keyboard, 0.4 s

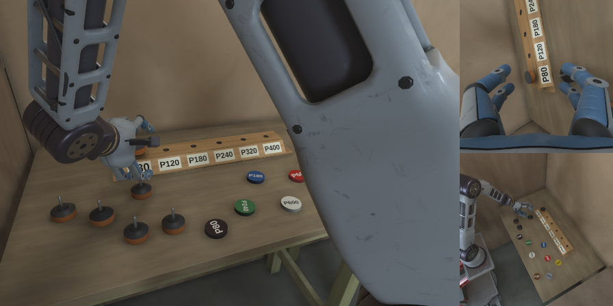R -181 334 565, 15 59 79, 6 79 -61, 82, tips 18 -49 147, 18 49 147, -18 49 147, -18 -49 147. Camera 465, 3 50 86, 100 -6 0

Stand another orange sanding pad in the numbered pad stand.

> d8 f14 s63 k1 q20 l36
